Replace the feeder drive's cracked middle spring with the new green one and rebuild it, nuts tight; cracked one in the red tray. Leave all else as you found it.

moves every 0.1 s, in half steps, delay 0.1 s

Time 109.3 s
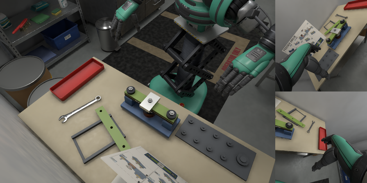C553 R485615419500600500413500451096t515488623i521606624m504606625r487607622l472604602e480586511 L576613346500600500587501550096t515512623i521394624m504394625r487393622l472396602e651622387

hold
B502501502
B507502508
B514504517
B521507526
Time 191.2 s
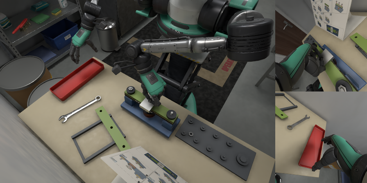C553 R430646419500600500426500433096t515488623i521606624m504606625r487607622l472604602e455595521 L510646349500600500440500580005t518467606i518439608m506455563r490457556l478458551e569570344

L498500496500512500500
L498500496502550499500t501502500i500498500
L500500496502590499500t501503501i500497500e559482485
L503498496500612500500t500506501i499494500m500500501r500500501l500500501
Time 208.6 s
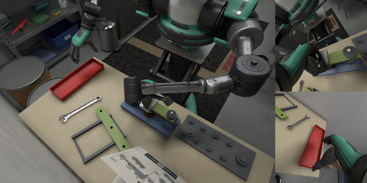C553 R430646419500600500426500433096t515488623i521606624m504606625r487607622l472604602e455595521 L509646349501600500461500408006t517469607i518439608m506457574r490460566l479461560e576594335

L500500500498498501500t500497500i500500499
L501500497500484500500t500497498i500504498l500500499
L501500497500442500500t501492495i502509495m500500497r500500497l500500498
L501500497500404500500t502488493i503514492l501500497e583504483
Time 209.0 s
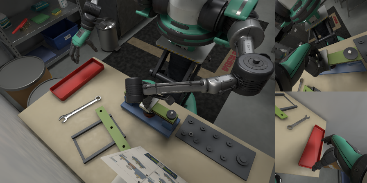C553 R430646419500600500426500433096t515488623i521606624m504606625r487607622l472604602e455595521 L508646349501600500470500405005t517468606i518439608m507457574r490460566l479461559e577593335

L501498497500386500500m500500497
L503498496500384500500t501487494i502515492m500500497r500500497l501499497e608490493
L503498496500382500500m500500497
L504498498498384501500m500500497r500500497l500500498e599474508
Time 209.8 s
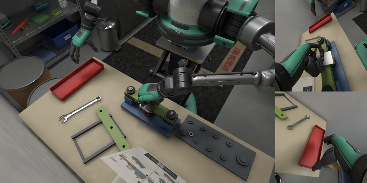C553 R430646419500600500426500433096t515488623i521606624m504606625r487607622l472604602e455595521 L509646347501600500597499476002t515467606i529442608m507457566r490460559l479460553e614586335

L502500504500416500500t506487493i493514491m500499498r500499498l500499498
L500500504499414498500e491486500
L501500502497408499500
L502500499498400501500t504487492i501514491m500499499r500499499l500499499
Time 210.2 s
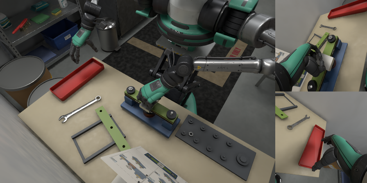C553 R430646419500600500426500433096t515488623i521606624m504606625r487607622l472604602e455595521 L509645348501600501592499538004t520467607i518440609m507456564r490459557l479459552e613582336

L501500502498392501500
L501500502498386501500e397472498
L499500503497384499500t501487493i503513493r499499499
L499500503499384498500e383486509
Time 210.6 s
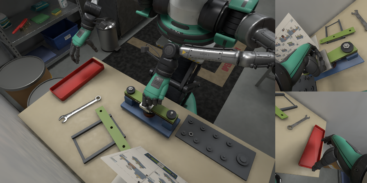C553 R430646419500600500426500433096t515488623i521606624m504606625r487607622l472604602e455595521 L510646348499600501537499593005t521468607i519440608m507455563r490458556l478458551e595577335

L499500503499384498500
Re501498502 L497500504499382498500i500514492r500499500e394484528
L497500504499382498500e398456546
L497500504499408498500e425450547
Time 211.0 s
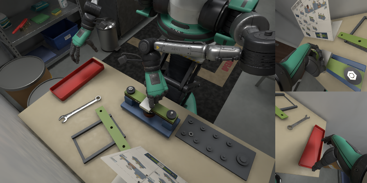C553 R430646419500600500426500433096t515488623i521606624m504606625r487607622l472604602e455594521 L510646349498600500456499590005t520468606i522441608m507455563r490457556l478458551e574573340

L498500501499452498500
hold
hold
hold
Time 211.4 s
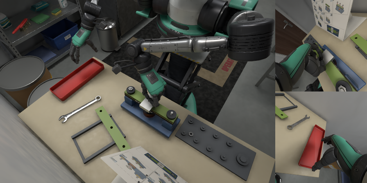C553 R430646419500600500426500433096t515488623i521606624m504606625r487607622l472604602e455595521 L510646349499600499438500579005t520467606i522441609m507455563r490457556l478458551e569570344

L497500499502502499500t501493497i499509495
L497500499502506499500t499500500i500501500
L497500499500506500500t500501500i500499500
L500500500500514500500t501502500i501498500
L499500498502550499500t501503500i501498500
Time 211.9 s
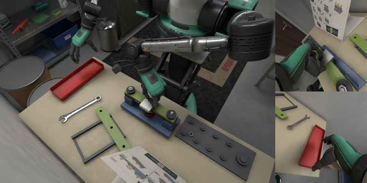C553 R430646419500600500426500433096t515488623i521606624m504606625r487607622l472604602e455595521 L510645349499600499441500581006t519468607i522439609m507455563r490457556l478458551e570570343

L500500496502590499500t500503500i500498500e562478486
L503498496500612500500t499507500i499492499m500501504r500502504l500501503
L504498498500616500500t498504500i497493499m500501506r500501503
L500500500501616502500i496495499m500500506r500502507l501502506e610510479
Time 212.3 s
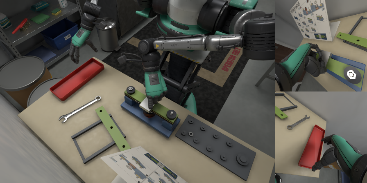C553 R430646419500600500426500433096t515488623i521606624m504606625r487607622l472604602e455594521 L510645348500600500501500600014t519474607i522434608m507456565r490458558l478459552e585567340

L499500498501616502500i497499500m500500506r500500504l500501504
L499500498501616502500t499500500i498500500m500501505r500500504l500500503e614522493
L499500498500614500500m500501504r500500502l500500502
L497498499501602502500i499500500r500500502
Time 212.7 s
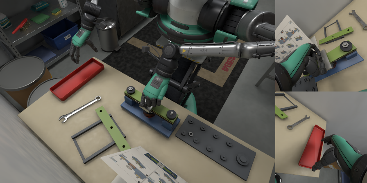C553 R430646419500600500426500433096t515488623i521606624m504606625r487607622l472604602e455594521 L509646348500600501567499574016t518475607i518431608m507456572r490459563l478460557e603570338

L499500498503590501500
L498500496503582501500m500500501r500500502l501500501
L496498497501580502500r500501501
L496498500501580502500r500501501e504556485
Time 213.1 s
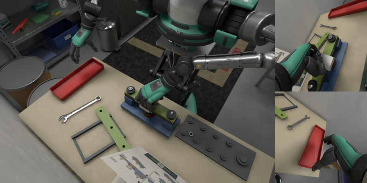C553 R430646419500600500426500433096t515488623i521606624m504606625r487607622l472604602e455594521 L509646347501600500600499508016t517475607i517431608m507457574r490459565l478460559e614577337

L498500501501582502500l500501501
L500502500502588499500
L498500501500594500500
L497500504501604502500e431530486
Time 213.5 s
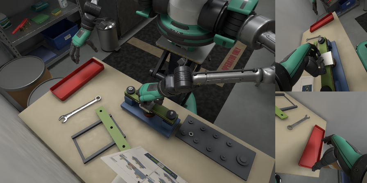C553 R430646419500600500426500433096t515488623i521606624m504606625r487607622l472604602e455595521 L509645347501600500586499450016t517475607i517431608m507457574r490460566l478461560e609588334

L497500504501612502500
L499500503502616499500e399514497
L500500504500616500500
L500498504500616500500e393500513
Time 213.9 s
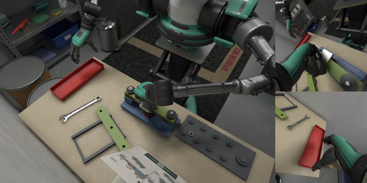C553 R430646419500600500426500433096t515488623i521606624m504606625r487607622l472604602e455594521 L508645348501600500524500403016t517475607i517431608m507457574r490460566l478461560e590592333

L502502504499614498500
L500500500497580499500
L500500500497534499500
hold
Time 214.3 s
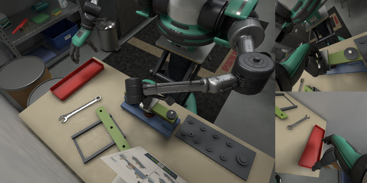C553 R430646419500600500426500433096t515488623i521606624m504606625r487607622l472604602e455594521 L508646349500600500460500409016t517475607i517431608m507457574r490460566l478461560e576592335

hold
hold
hold
Lt500495500i500505500
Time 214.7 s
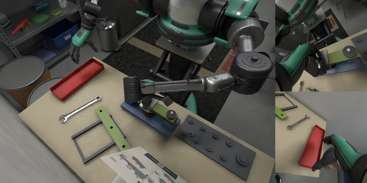C553 R430646419500600500426500433096t515488623i521606624m504606625r487607622l472604602e455594521 L509646349500600500459500409016t517475607i517431608m507457574r490460566l478461560e576592336

L502498499500498500500
L502498499i500505500
L500500500500498500500i501505500
L500500500500498500500t500499500i500505500
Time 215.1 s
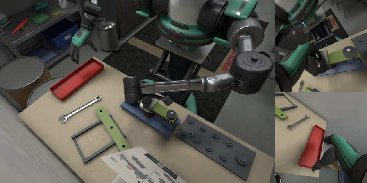C553 R430646419500600500426500433096t515488623i521606624m504606625r487607622l472604602e455594521 L509645349500600500460500408009t517471607i518436608m507457574r490460566l478461560e576592335

L500500500500496500500t501498500i501505500
Lt500497500i500501500
L500500500500490500500t500496499i500500499
L501500497500452500500t500499498i501504498e540498490
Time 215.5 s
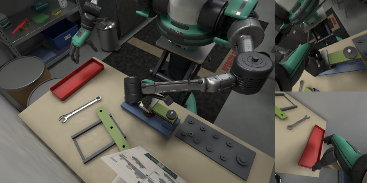C553 R430646419500600500426500433096t515488623i521606624m504606625r487607622l472604602e455594521 L509646349500600500462500408006t518469607i518439609m507457574r490460566l478461560e576592335

L501500497500410500500t501494496i502510495m500500497r500500498l501499498
L501498497500388500500t502489494i503514493r500500497e597490485
L501498497500384500500t502488494i502514492m500500497l501499497
L503498496498382501500t502487494i502514492m500500497r500500497l501500497
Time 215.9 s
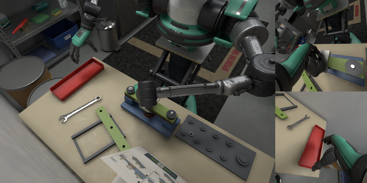C553 R430646419500600500426500433096t515488623i521606624m504606625r487607622l472604602e455594521 L508646348501600500524499403004t517468606i520441608m507457572r490460564l479460558e594591333

L503496496499384503500m500500497r500500497e601478508
L503496496501390502500i503514493m500500497l500500498
L501496497501398502500m500500497r500500497l500500498e563454517
Re500504500 L502496499499406503500
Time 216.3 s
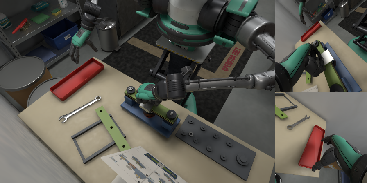C553 R430646419500600500426500433096t515488623i521606624m504606625r487607622l472604602e455594521 L509646348502600500582499442003t518467606i518441608m507457569r490460561l479460555e608587334

L502496499499416503500m500500497r500499497l500499498e524450518
L503498501500422500500
L503498501499420498500t501487493m500500497r500499498l500499498e497486504
L501498502500414500500e490510494
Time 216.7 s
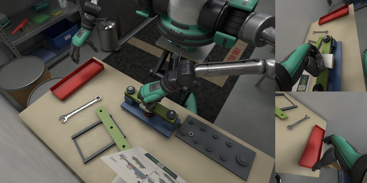C553 R430646419500600500426500433096t515488623i521606624m504606625r487607622l472604602e455595521 L509646347501600501600499508003t518467606i518441608m507456565r490459558l479459553e614577337

L501498502498408501500
L501498502498400501500m500499499r499499499l500499499
L501498502497390499500
L501498502499384498500e388476502
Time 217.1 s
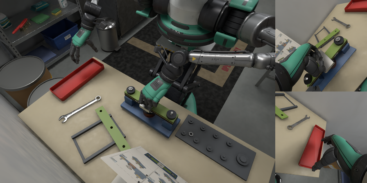C553 R430646419500600500426500433096t515488623i521606624m504606625r487607622l472604602e455595521 L509646348500600501572499569004t518467606i518441608m507456563r490458557l478459551e604577336

L499498503499382498500
L499498503497382499500e380486517
L499498503499382498500
L499498503499384498500e398486533
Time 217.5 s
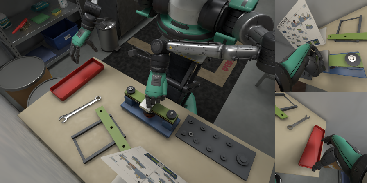C553 R430646419500600500426500433096t515488623i521606624m504606625r487607622l472604602e455595521 L510645348498600500497500600004t517467606i518441608m507456563r490458556l478458551e581574338

L499498503501390497500e411460546
L501498502499428498500e446462536
hold
L500498500
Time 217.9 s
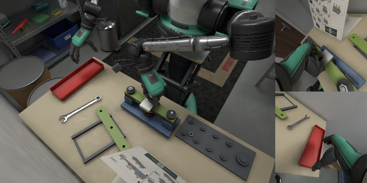C553 R430646419500600500426500433096t515488623i521606624m504606625r487607622l472604602e455595521 L510646349498600499440500580004t517467606i518441608m507456563r490458556l478458551e570569344

hold
L500498500501500497500t501490495i502511494r500499500
L500498500501502497500t501497498i501504498
L500498500502504499500t500501500i500499500r500501500
